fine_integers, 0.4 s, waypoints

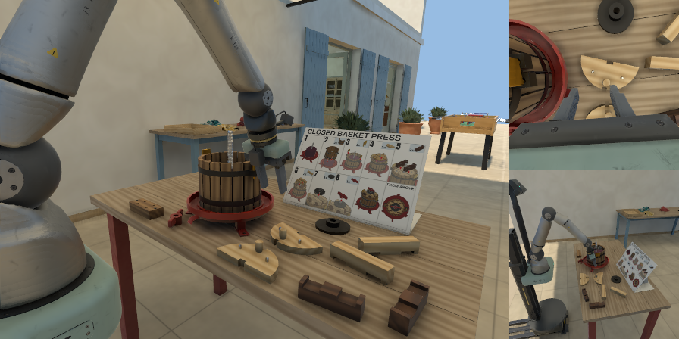R 532 -65 156, 30 -1 -95, -5 -100 0, 50. Base. Camera -27 -483 361, 74 63 -23, 65 -76 1
53242,-6500,15562,30967,-719,4827,4997,0,0,0

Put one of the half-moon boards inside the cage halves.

52130,-9289,9134,30951,-988,4833,4997,-4,-2,0
